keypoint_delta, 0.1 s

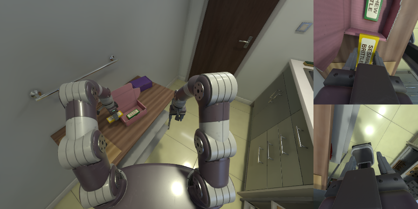R 130 615 419, 0 100 1, 100 0 -1, 64. L -306 636 455, 0 100 -1, 68 0 -73, 47. Base. Head 0 48. Camera 756, 0 74 67, 100 0 0

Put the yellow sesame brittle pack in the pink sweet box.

R500500500 L547500541498500503504500497 B500500500
